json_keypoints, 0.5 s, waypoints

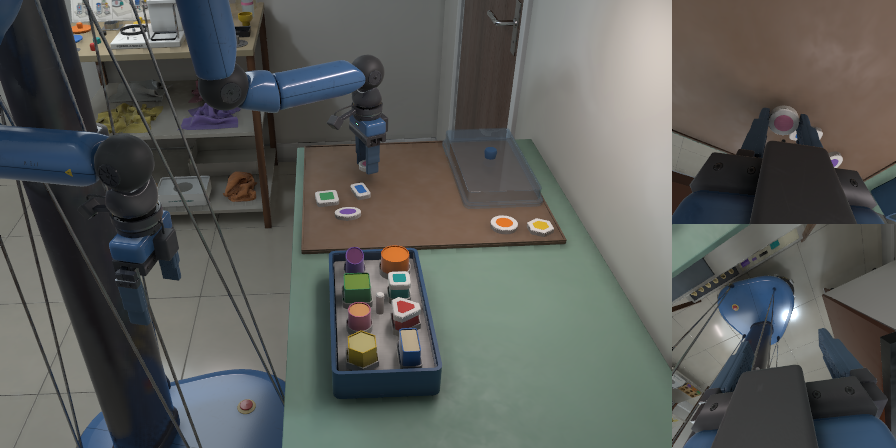R 151 -220 166, 0 0 -100, 0 -100 0, 94. L 345 435 52, 0 0 -100, 60 -80 0, 41. Base. Camera 607 -883 793, -21 80 -56, 97 23 -3
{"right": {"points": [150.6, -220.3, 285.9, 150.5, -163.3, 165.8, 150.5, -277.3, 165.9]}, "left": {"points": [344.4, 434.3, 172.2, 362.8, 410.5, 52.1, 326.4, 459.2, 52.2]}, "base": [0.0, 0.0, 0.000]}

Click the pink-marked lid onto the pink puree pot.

{"right": {"points": [149.7, -219.9, 286.0, 149.7, -162.9, 166.0, 149.7, -276.9, 166.0]}, "left": {"points": [356.3, 345.3, 222.2, 366.5, 322.2, 102.2, 345.3, 367.7, 102.1]}, "base": [-0.3, -0.1, 0.000]}
